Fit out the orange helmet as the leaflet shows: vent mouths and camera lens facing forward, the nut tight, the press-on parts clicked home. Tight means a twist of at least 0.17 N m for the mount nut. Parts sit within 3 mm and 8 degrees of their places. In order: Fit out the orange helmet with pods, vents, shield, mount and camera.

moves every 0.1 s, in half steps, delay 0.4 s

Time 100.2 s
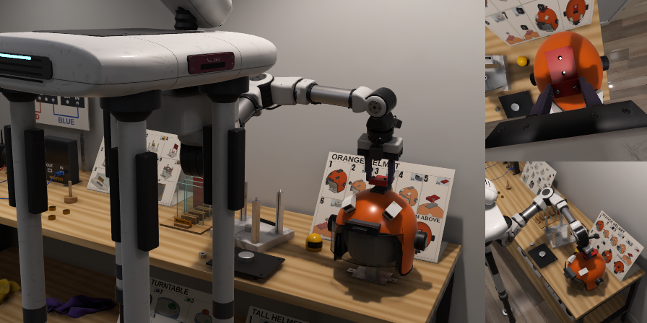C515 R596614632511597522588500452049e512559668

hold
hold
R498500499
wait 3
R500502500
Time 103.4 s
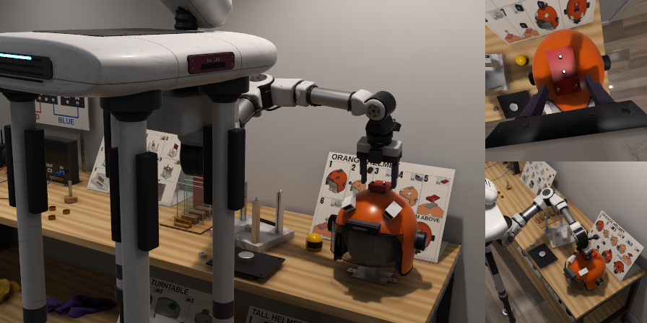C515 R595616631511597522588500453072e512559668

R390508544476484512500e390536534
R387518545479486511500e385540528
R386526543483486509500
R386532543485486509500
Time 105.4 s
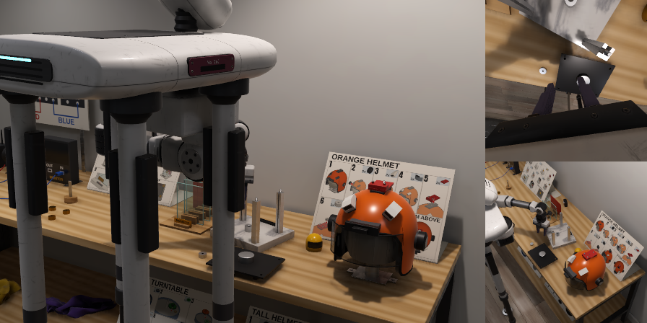C515 R493649664497600494600503497044e408592647

R461556482
R472544484
R485524491e496514476
R495508496e497510488
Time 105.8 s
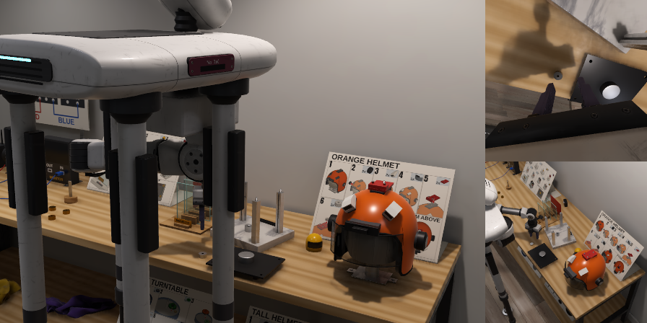C515 R477666663499600499600501502044e396599627

Re500504497
hold
R500502500
R499516502
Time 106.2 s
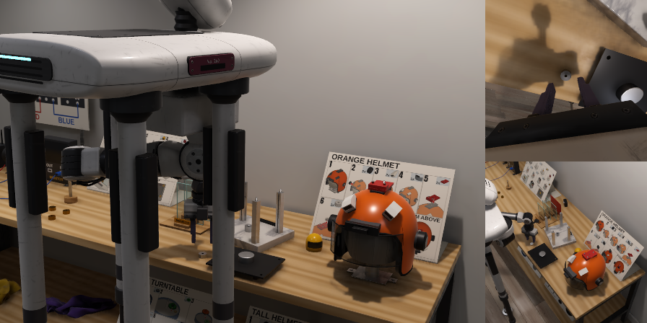C515 R472674660499600500600501503044e393602617

R499532504
R499540504
R500540500
R500532500
R500524500
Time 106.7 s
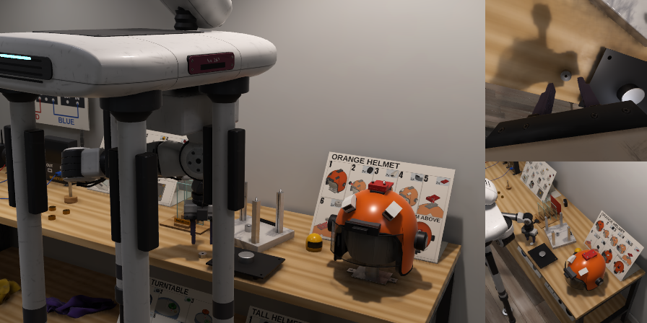C515 R471675660499600500600501503044e393603617

R500514500
hold
hold
R500500500500500500460
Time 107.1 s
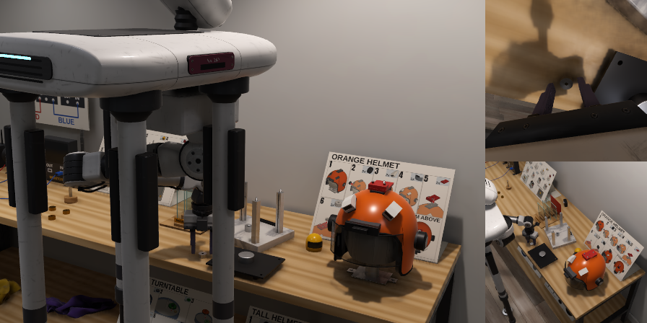C515 R471683661499600500600501503044e394607617

R500500500500500500460
R500500500500500500460
hold
R500500500500500500464
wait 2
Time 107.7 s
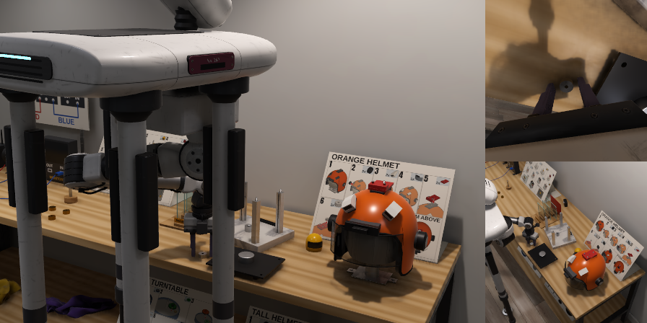C515 R471685661499600500600501503044e394608618

hold
R500478500
R503456500
R513438500495502504500
R530428500488502506500
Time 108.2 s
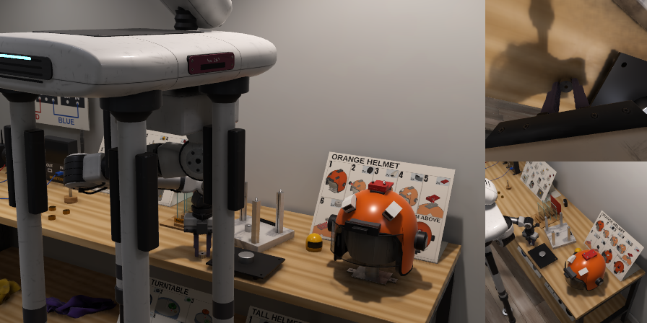C515 R471685661499600500600501503024e394608618

R553422500484504508500
R571418499483506509500
R584418496483506509500
R590420494487504507500e579482611
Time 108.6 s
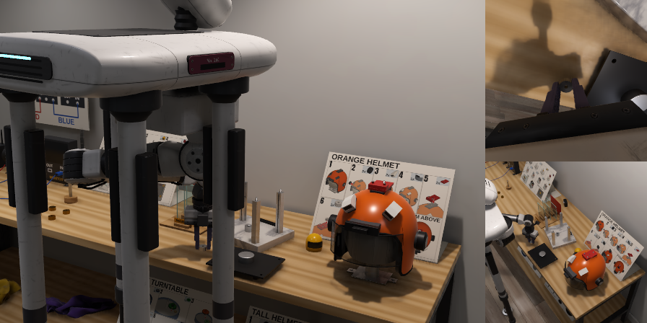C515 R472679661499600500600501503024e394604620

R595424492489502504500e583462602
R599428490492502504500e590432597
R603432488
R604436487
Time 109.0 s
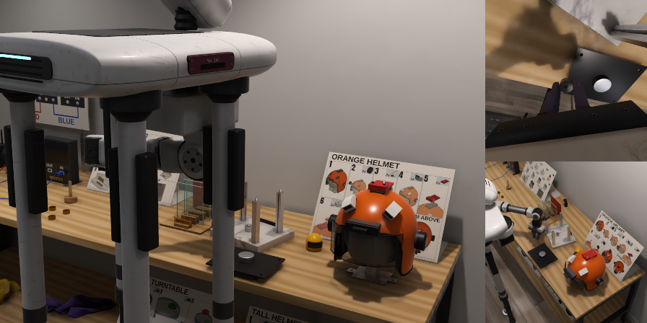C515 R486660660491599487600509498024e404597641

R605440485
R606442483501498498500
R607444482504498495500
R607448482506498495500
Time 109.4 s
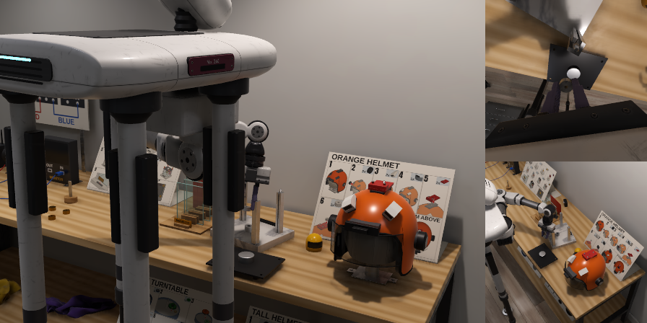C515 R507644658487598483599512496024e424587662

R610452481506498495500
R613454481506498495500
R613456481509498495500e611470513
R611458480510496493500
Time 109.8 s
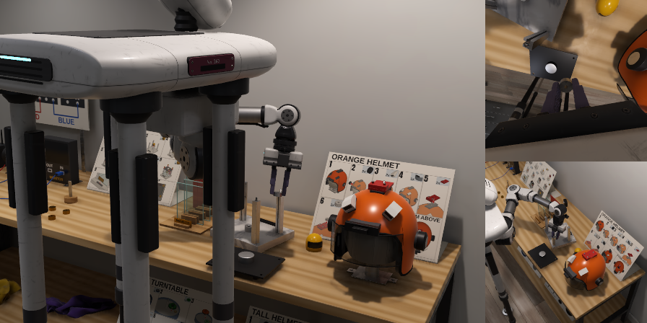C515 R530631654489598484599511497024e446579674

R614462480510496493500
R614466480510498493500
R614470480510498493500
R613474481509498495500
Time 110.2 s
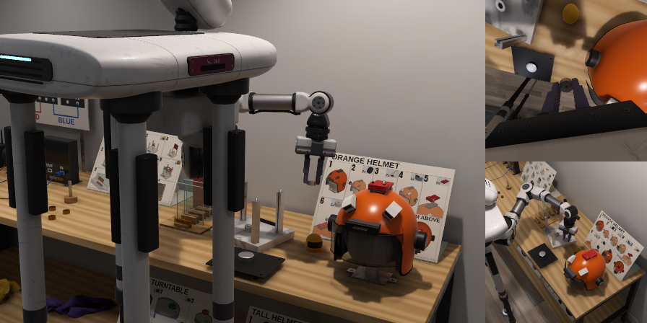C515 R554621650492599489600508499024e470571678

R602480483506498495500
R588486487505498496500
R570490491
R553494493
